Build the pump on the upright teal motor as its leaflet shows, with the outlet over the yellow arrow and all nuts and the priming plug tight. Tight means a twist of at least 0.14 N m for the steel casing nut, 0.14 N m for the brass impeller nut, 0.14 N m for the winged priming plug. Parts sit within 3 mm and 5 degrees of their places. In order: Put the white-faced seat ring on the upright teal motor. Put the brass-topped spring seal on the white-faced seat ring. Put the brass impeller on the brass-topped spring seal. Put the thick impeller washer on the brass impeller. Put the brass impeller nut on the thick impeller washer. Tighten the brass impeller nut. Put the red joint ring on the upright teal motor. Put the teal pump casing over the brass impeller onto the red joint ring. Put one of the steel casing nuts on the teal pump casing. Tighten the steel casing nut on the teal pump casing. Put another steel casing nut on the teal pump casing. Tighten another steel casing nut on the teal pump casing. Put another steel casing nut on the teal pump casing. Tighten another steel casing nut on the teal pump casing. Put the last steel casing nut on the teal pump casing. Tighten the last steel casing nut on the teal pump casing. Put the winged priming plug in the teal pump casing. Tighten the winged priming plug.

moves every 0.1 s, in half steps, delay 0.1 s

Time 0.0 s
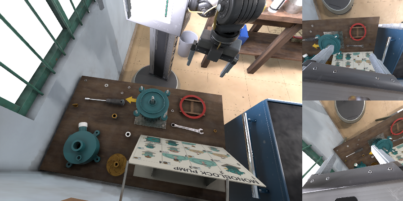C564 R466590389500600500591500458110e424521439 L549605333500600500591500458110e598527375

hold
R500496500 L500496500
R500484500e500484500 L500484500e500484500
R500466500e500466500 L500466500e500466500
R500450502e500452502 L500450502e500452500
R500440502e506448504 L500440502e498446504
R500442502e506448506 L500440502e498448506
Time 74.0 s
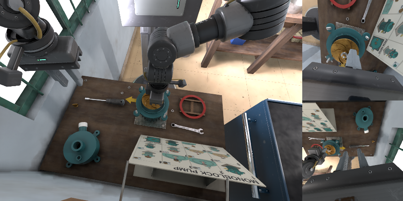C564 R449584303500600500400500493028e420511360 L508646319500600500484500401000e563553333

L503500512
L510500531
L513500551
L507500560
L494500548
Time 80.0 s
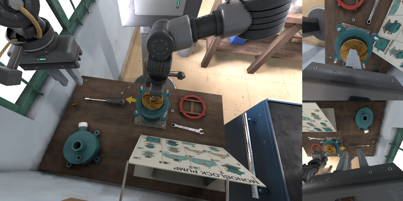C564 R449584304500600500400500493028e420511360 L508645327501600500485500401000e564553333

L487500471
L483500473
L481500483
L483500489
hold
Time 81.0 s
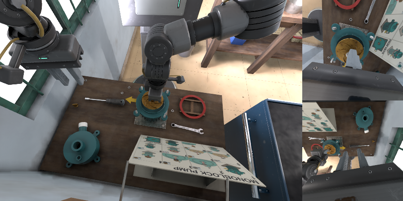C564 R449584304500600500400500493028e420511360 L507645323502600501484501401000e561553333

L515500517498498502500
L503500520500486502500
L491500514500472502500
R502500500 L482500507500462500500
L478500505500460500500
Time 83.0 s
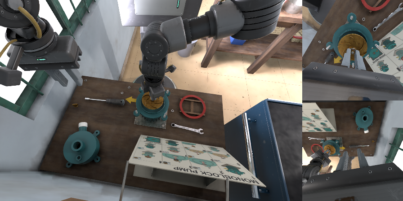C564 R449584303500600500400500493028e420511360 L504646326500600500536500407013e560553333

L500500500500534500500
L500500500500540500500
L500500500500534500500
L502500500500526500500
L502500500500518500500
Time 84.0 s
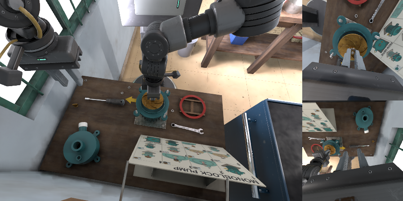C564 R449584304500600500400500493028e420511360 L504646326500600500499500400013e559551334

L500500500500536500500
L500500500500538500500
L500500500500538500500
L502500500500538500500
L502500500500540500500
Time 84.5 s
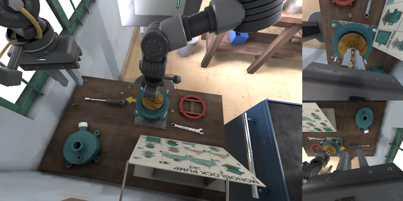C564 R449584304500600500400500493028e420511360 L504646326500600500470500405012e558549335

L502500500500540500500
L502500500500536500500
L500500500500498500500
hold
hold
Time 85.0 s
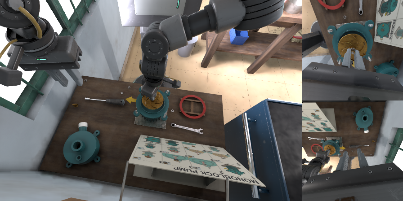C564 R449584303500600500400500493028e420511360 L504646326500600500454500411012e558548335

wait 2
L500500500500500500500
L500500500500502500500
L500500500500504500500
L500500500500506500500
L500500500500506500500
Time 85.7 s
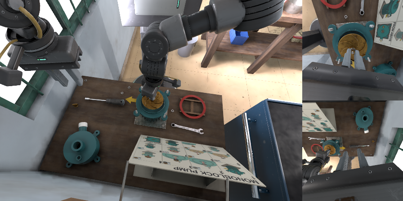C564 R449584304500600500400500493028e420511360 L504646326500600500455500411012e558548335

hold
hold
L502500500500502500514
L502500500500502500506
hold
L500500500
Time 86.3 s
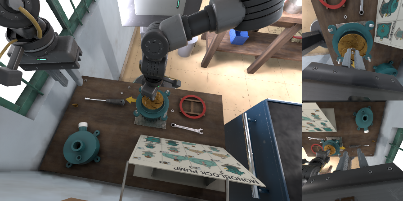C564 R449584303500600500400500493028e420511360 L504646326500600500453500412018e558548335

hold
hold
L500498500
L502492500
L502484500
L506474500
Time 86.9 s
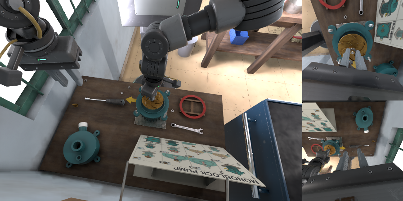C564 R449584303500600500400500493028e420511360 L504645325500600500453500412018e558548335

L508468500
L506476498
hold
hold
L500500500
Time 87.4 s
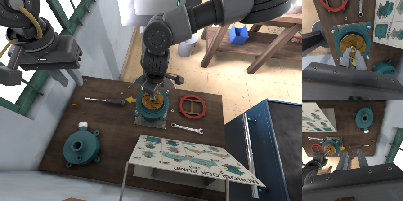C564 R449584304500600500400500493028e420511360 L505640325500600500453500412018e560544336

hold
L512498503500504500509
L534492504498514502500
L562494503498528502500e560480499
L588502505498540502500e582480500
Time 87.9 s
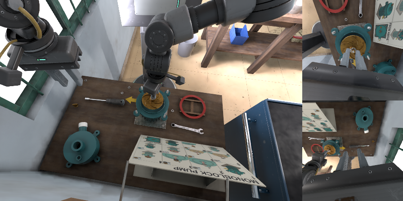C564 R449585303500600500400500493028e420511360 L507640326500600500450500413021e563544336

L602518507498546502500e592492499
L606534509498546504500e598508497
L606546507498548502500
L604550507498546502500
L602552507498548502500
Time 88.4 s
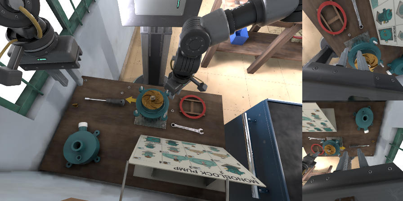C564 R449584304500600500400500493028e420511360 L530645327497600498423496437027e584543335

L602552509498546504500
L602552509498546504500
L604552509498546506500e611554524
L604552507498548506500e624568534
L602552509500548508500e622574544
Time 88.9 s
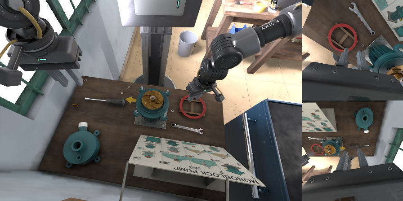C564 R449584303500600500400500493028e420511360 L554657329493600498405493471027e609552338

L598550509500546508500e613568552
L592546509500542508500e603564557
L578540508500536508500
L558530505500528506500
L536518502500518504500
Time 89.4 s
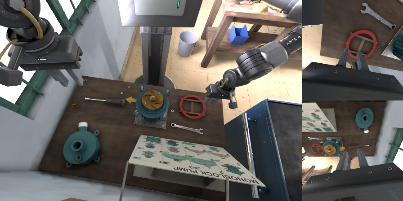C564 R449584303500600500400500493028e420511360 L577669331486599501401486506027e635568350

hold
hold
hold
hold
L500500502
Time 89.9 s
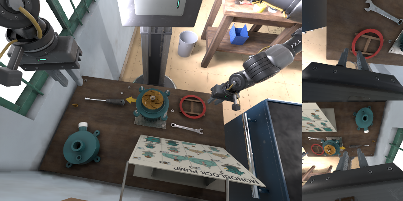C564 R449584303500600500400500493028e420511360 L582671331485599502402484514027e638570353

hold
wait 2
L494524500
L490550497500502500500
L486572497
L484572497
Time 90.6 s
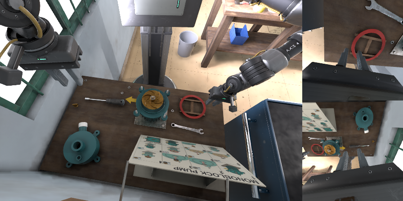C564 R449584304500600500400500493028e420511360 L580677331485599503402484515027e637573352

L486562499498502502500
L490542499e496542500
L496522500e502530504
hold
hold
